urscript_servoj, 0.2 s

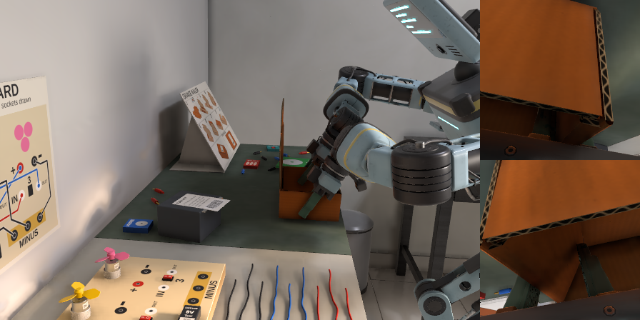R joints 133 24 -108 114 56 -75 98, 551 -65 825, 57 2 -82, -1 100 1, 39. L joints 117 40 -92 119 -129 83 -96, 545 147 804, 52 1 -85, -1 100 0, 9. Torso joints 302. Base. Camera 575 1238 1232, 12 -96 -26, -99 -13 1
servoj([2.3297, 0.4226, -1.8820, 1.9971, 0.9802, -1.3099, 1.7090]) # right
rq_move(164) # right
servoj([2.0436, 0.6913, -1.6100, 2.0840, -2.2512, 1.4454, -1.6796]) # left
rq_move(234) # left
set_torso([0.302])
set_base([0.000, 0.000, 0.0000])

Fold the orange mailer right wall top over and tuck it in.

servoj([2.3166, 0.3891, -1.8972, 1.9428, 1.0337, -1.3356, 1.6517]) # right
rq_move(185) # right
servoj([2.0385, 0.6946, -1.6142, 2.0865, -2.2659, 1.4375, -1.6749]) # left
rq_move(255) # left
set_base([0.000, 0.000, 0.0001])
